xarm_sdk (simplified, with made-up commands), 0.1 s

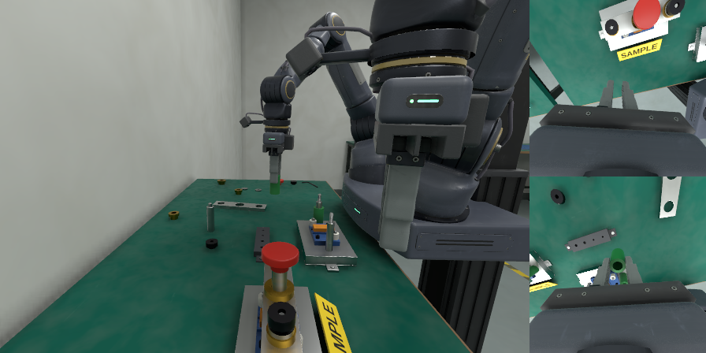R 397 32 153, 1 0 -100, -21 -98 0, 27. L 302 486 217, 0 0 -100, -35 -94 0, 15. Base. Camera 413 696 314, 2 -97 -23, -100 -2 1
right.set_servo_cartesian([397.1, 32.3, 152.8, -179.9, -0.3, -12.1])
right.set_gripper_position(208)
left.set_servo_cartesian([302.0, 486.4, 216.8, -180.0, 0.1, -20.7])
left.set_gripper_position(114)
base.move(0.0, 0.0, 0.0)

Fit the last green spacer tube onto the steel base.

right.set_servo_cartesian([364.3, 73.5, 163.2, -180.0, 0.2, -11.1])
right.set_gripper_position(10)
left.set_servo_cartesian([302.0, 486.4, 216.8, -179.9, 0.1, -20.7])
base.move(0.0, 0.2, 0.0)
